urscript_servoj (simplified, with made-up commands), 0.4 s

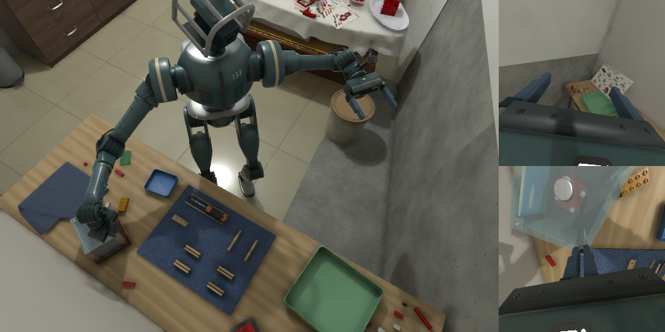R joints 49 50 -22 64 -129 106 114, 506 -508 144, 0 0 -100, -86 51 0, 8. L joints -14 77 57 128 56 -64 -143, 440 451 523, 98 16 -13, 16 -99 1, 110. Torso joints 411. Base. Camera 965 -102 1308, -47 12 -88, 23 97 1
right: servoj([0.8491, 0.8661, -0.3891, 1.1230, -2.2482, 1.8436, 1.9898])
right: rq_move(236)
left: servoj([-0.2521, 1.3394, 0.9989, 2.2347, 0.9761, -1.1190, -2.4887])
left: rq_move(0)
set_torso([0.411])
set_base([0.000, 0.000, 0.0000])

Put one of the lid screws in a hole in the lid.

right: servoj([0.8237, 0.8227, -0.2941, 1.1209, -2.3320, 1.8730, 2.6957])
right: rq_move(255)
left: servoj([-0.2524, 1.3416, 0.9974, 2.2340, 0.9751, -1.1180, -2.4868])
set_base([0.000, 0.000, 0.0001])
